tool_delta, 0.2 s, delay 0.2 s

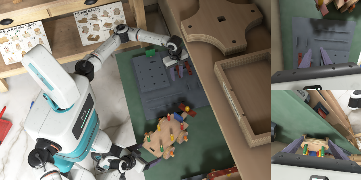R -115 1526 688, 49 69 53, -74 0 67, 110. L 53 1474 1115, 3 100 -5, -91 1 -42, 38. Base. Camera 1587, -10 81 57, 99 12 0

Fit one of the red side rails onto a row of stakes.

R500500500500500500490 L410456515499495519500 B500500500
